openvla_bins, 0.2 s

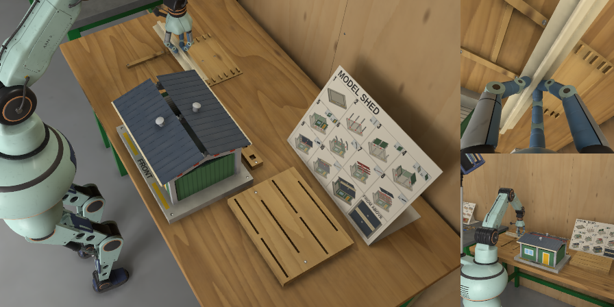R -171 -371 1686, 0 59 81, 86 -41 30, 8, tips 0 -21 147, 6 4 146, -6 4 146. Base. Camera 1218, 0 -59 -81

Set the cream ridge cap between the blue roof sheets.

148 137 98 128 128 128 0 128 128 128 128 128 128 128 128 128 128 128 128
